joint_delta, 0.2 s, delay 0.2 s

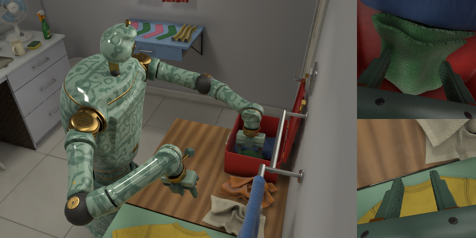R joints 80 63 -52 115 -128 109 -75, 511 -275 151, 21 25 -95, 98 -6 20, 39. L joints 92 10 -76 50 -127 95 97, 669 61 42, 6 -24 -97, 100 -2 7, 70. Torso joints 212. Base. Camera 752 -948 1026, -29 74 -61, 94 34 -4

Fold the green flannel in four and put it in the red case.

L526510498517506527499500 B500500500
